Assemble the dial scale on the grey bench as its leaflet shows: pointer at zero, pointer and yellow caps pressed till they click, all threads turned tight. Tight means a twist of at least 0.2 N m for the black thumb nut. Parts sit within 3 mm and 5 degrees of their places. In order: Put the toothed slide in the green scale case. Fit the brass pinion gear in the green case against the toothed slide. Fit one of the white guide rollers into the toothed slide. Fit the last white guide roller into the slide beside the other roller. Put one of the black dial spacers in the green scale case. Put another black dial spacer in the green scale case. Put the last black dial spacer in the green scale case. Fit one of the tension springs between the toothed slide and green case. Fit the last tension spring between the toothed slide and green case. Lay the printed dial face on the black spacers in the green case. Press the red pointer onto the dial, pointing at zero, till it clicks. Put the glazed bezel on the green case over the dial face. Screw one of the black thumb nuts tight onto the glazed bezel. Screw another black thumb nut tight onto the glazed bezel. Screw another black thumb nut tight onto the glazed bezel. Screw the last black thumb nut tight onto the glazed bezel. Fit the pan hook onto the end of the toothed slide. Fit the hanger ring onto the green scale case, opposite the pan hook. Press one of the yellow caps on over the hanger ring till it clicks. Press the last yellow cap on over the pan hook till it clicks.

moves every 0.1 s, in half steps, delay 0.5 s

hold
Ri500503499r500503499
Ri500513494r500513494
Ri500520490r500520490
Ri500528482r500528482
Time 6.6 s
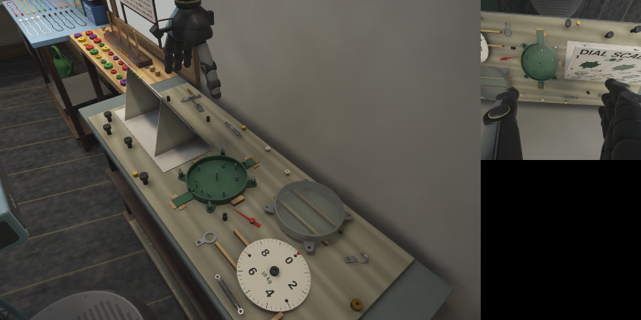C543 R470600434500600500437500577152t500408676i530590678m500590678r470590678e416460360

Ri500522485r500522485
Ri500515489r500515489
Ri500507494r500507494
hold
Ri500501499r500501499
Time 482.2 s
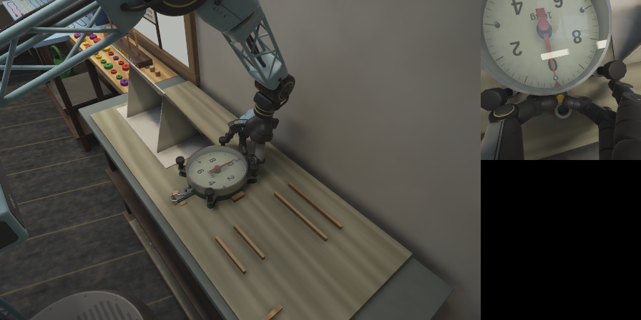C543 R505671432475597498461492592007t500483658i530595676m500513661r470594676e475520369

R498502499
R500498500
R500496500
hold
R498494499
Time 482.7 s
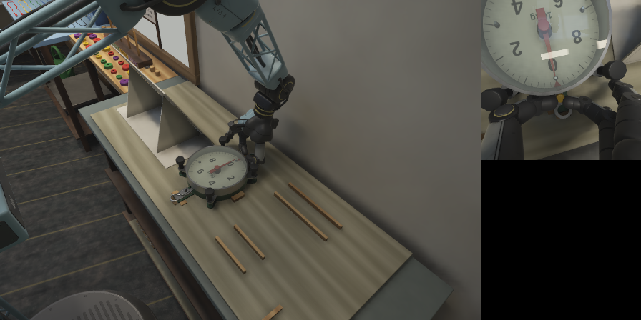C543 R505671432475597498461492592007t500483658i530595676m500513661r470594676e475520369

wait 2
R499496497
R499498497t500513493m500480487
Rt500504498m500492496
Rt500499500m500499500
Rm500501500
Rt500498500
R500500500t500498500m500502500
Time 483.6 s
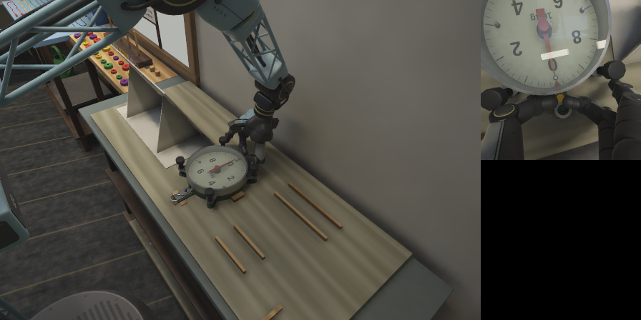C543 R505670432475597498461491592007t500483659i530595676m500513662r470594676e475520369

Rt500496500m500503500
Rm500504500
Rt500499500i500507497m500504499r500507497
Ri500518490m500502499r500517491
Rt500501500i500520488m500500499r500520488
Ri500518488m500499499r500519487
Rt500501499i500513490r500515489
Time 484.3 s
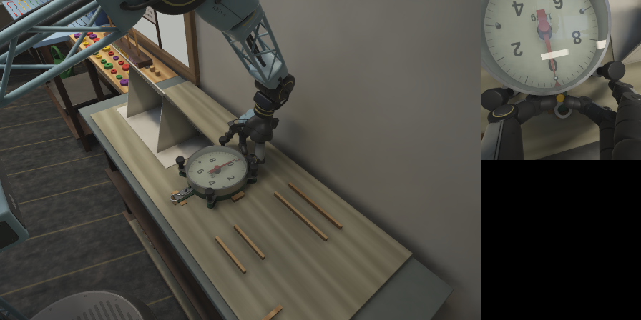C543 R505670432474597498461491592011t500481658i530595676m500515662r470594676e475520369

Ri500509493r500510492
Rt500501500i500506495r500506495
R500496500
R500482500
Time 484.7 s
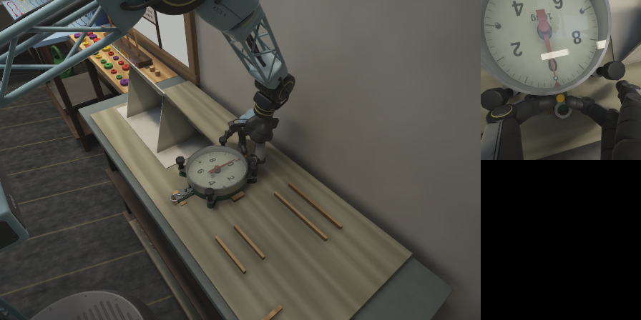C543 R505670432475597498461491592015t500479658i530612667m500518661r470611667e475520369

R498466499502500496500t500498500i500501499m500502500r500501499
R496466498506500485500t500495500m500505500
R494476500511500474500
R493484501514500467500
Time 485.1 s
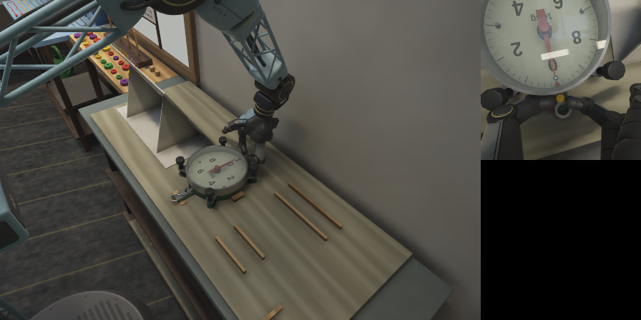C543 R505670432475597498461491592014t500480658i530623658m500517660r470623658e475520369

R493488501516500461500
R491490501518500458500
R487488505519498460500
R475476529516490468500
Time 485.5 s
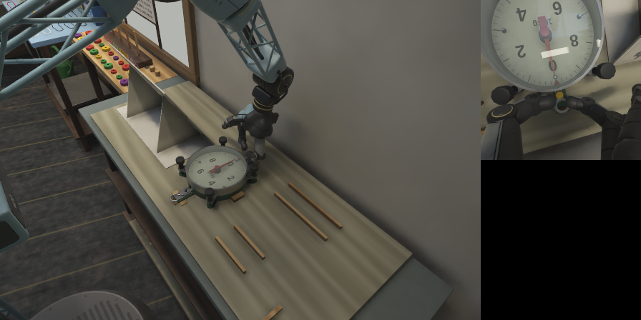C543 R505665432481598501461491592019t500478658i530624657m500520660r470624657e470510367

R460464555513478475500
R447458582508468486500
R441464597502464494500
R451492599499466497500
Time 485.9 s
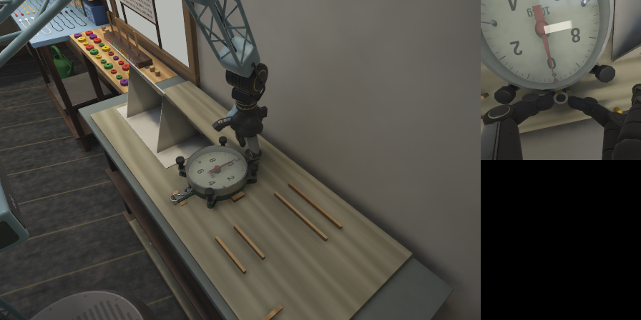C543 R504662433509599513459492591023t500476658i530624657m500522660r470624657e457497374

R463526595500470500500
R492556588500476500500
R521568580500482500500
R547554574502490501500
